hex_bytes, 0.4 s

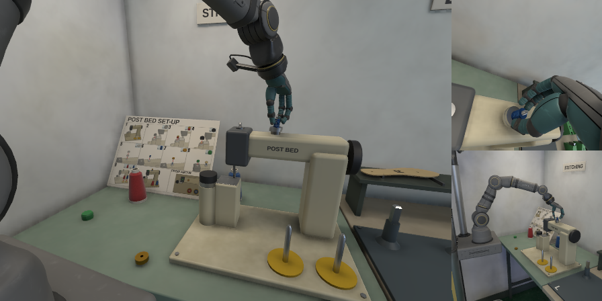R 131 59 518, 1 100 -1, 75 0 66, 23, tips 13 21 105, 20 57 106, 6 57 105. Base. Camera 367, 1 27 96, 100 -2 0

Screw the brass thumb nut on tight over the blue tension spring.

94F71364A80C7C3913A5B8017BE80080084480180083F800800800800
